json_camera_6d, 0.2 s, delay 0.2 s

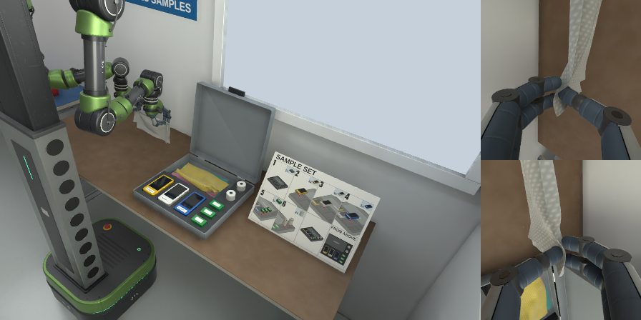R -359 -182 1528, 23 44 87, 52 -81 28, 0, tips 0 -6 141, 12 9 145, -12 9 144. L -519 -256 1606, 22 44 87, -51 81 -28, 0, tips 0 6 141, 12 -8 145, -12 -8 144. Base. Camera 982, 9 -80 -59
{"right": {"position": [-0.359, -0.182, 1.528], "rotation": [-0.826, -0.384, 0.412, 0.516, -0.809, 0.280], "gripper": 0.000, "thumb": [0.000, -0.006, 0.141], "index": [0.012, 0.009, 0.145], "middle": [-0.012, 0.009, 0.144]}, "left": {"position": [-0.519, -0.256, 1.606], "rotation": [0.829, 0.385, -0.405, -0.514, 0.809, -0.285], "gripper": 0.000, "thumb": [0.000, 0.006, 0.141], "index": [0.012, -0.008, 0.145], "middle": [-0.012, -0.008, 0.144]}, "base": [0.000, 0.000, 0.000]}

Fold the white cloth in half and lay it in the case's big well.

{"right": {"position": [-0.355, -0.179, 1.526], "rotation": [-0.830, -0.388, 0.401, 0.515, -0.810, 0.282], "gripper": 0.000, "thumb": [0.000, 0.008, 0.134], "index": [0.012, -0.004, 0.138], "middle": [-0.012, -0.002, 0.139]}, "left": {"position": [-0.514, -0.254, 1.604], "rotation": [0.829, 0.391, -0.400, -0.518, 0.807, -0.284], "gripper": 0.000, "thumb": [0.000, -0.007, 0.134], "index": [0.012, 0.003, 0.139], "middle": [-0.012, 0.005, 0.138]}, "base": [0.000, -0.080, -0.001]}
